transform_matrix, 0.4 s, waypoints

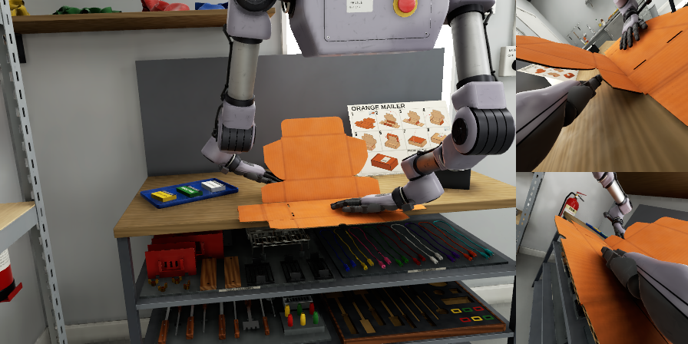R 226 -80 753, 17 35 -92, 59 71 39, 29, tips 55 104 74, 30 143 97, 5 153 102, -20 145 97, -44 122 86. L 465 189 801, 9 -21 -97, -3 98 -21, 28, tips 56 -104 74, 30 -141 100, 5 -153 102, -20 -142 102, -44 -121 87. Base. Camera -893 311 1214, 97 -8 -23, -10 -99 -4
right matrix: -0.792 0.585 0.174 0.226 0.605 0.713 0.355 -0.080 0.084 0.386 -0.919 0.753; gripper: 0.029; thumb: 0.055 0.104 0.074; index: 0.030 0.143 0.097; middle: 0.005 0.153 0.102; ring: -0.020 0.145 0.097; little: -0.044 0.122 0.086
left matrix: -0.996 -0.031 0.087 0.465 -0.048 0.977 -0.206 0.189 -0.078 -0.210 -0.975 0.801; gripper: 0.028; thumb: 0.056 -0.104 0.074; index: 0.030 -0.141 0.100; middle: 0.005 -0.153 0.102; ring: -0.020 -0.142 0.102; little: -0.044 -0.121 0.087
base: 0.000 0.000 0.000

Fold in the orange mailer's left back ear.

right matrix: -0.788 0.605 0.114 0.219 0.605 0.724 0.333 -0.082 0.119 0.331 -0.936 0.742; gripper: 0.025; thumb: 0.056 0.104 0.075; middle: 0.005 0.146 0.109; ring: -0.019 0.132 0.109; little: -0.043 0.117 0.091
left matrix: -0.958 -0.283 0.050 0.412 -0.287 0.949 -0.132 0.264 -0.010 -0.141 -0.990 0.791; gripper: 0.029; thumb: 0.055 -0.104 0.074; index: 0.030 -0.143 0.097; ring: -0.020 -0.144 0.098; little: -0.045 -0.123 0.084
